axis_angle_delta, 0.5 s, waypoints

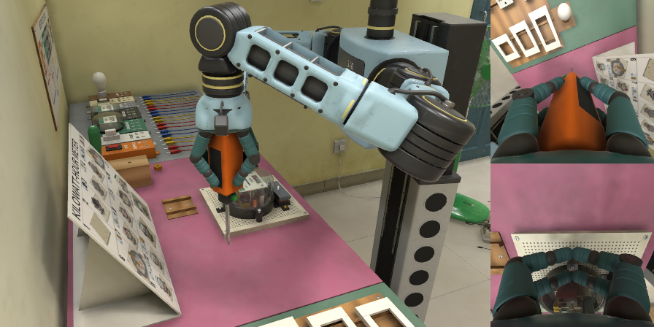R 396 -64 44, 0 0 -100, -96 -27 0, 0, tips 19 -6 109, 19 7 109, -19 7 109, -19 -8 109. L 433 388 302, 0 0 -100, 100 -9 0, 19, tips 19 17 130, 19 -18 130, -19 -17 130, -19 17 130. Base. Camera 447 973 612, -7 -89 -45, -100 8 -1

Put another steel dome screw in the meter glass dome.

right position: -0.1 0.0 -0.3; thumb: 0.0 0.1 0.0; index: 0.0 -0.1 -0.1; middle: 0.0 -0.2 -0.2; ring: 0.0 0.2 -0.2
left position: 0.0 0.0 0.1; gripper: 0.5; thumb: -0.1 -2.7 -1.4; index: 0.3 4.3 -3.2; middle: 0.3 4.2 -3.1; ring: 0.3 -4.3 -3.1
base: 0.0 0.0 0.0
